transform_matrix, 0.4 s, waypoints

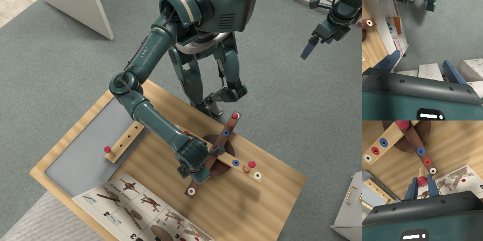R 486 -464 188, 0 0 -100, 100 6 0, 23. L 398 123 313, 0 0 -100, 0 100 0, 110. Base. Camera 606 -571 965, -34 21 -91, 56 83 -2
right matrix: -0.059 0.998 0.002 0.486 0.998 0.059 0.004 -0.464 0.004 0.002 -1.000 0.188; gripper: 0.023
left matrix: -1.000 -0.001 0.001 0.398 -0.001 1.000 0.000 0.123 -0.001 0.000 -1.000 0.313; gripper: 0.110
base: 0.000 0.000 0.000

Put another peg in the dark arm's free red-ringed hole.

right matrix: -0.068 0.998 0.014 0.510 0.998 0.068 0.004 -0.451 0.003 0.014 -1.000 0.176; gripper: 0.015
left matrix: -1.000 -0.001 0.000 0.398 -0.001 1.000 -0.001 0.124 0.000 -0.001 -1.000 0.312
